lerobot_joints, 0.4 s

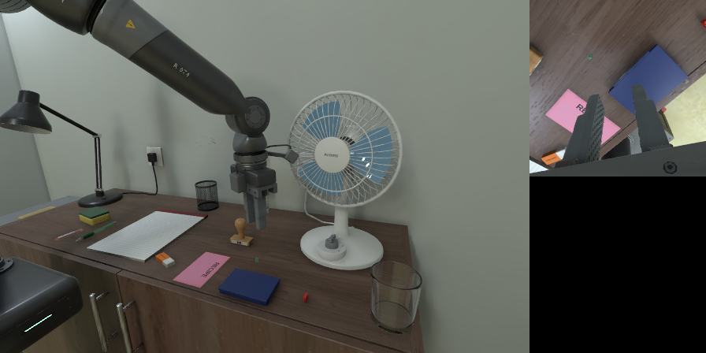R joints -33 30 15 98 -8 51 -8, 475 410 135, 1 4 -100, 84 -54 -1, 30. Camera 723 -80 383, -40 88 -27, 91 40 -4
{"j1.pos": -32.5, "j2.pos": 29.8, "j3.pos": 14.5, "j4.pos": 98.0, "j5.pos": -7.7, "j6.pos": 51.1, "j7.pos": -7.7, "grip.pos": 27}

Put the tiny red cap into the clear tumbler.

{"j1.pos": -29.0, "j2.pos": 37.7, "j3.pos": 10.7, "j4.pos": 90.0, "j5.pos": -8.3, "j6.pos": 52.2, "j7.pos": -7.2, "grip.pos": 27}
